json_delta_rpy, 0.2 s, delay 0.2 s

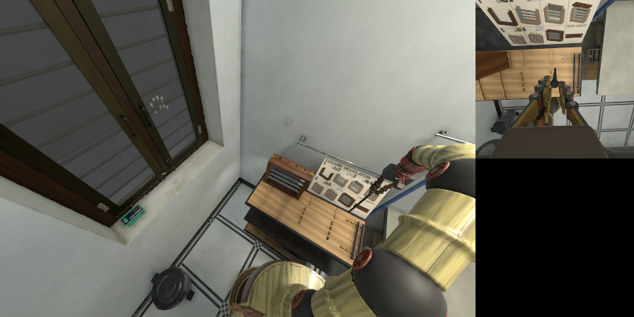R 591 -394 427, 2 -2 -100, -36 -93 1, 15. Base. Camera 55 204 1158, 62 14 -77, 22 -97 0

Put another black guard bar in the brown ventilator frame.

{"arm": {"position": {"x": 22.9, "y": 37.1, "z": 39.8}, "rotation": {"roll": 0.6, "pitch": 0.2, "yaw": 0.0}, "grip": 0.04}}
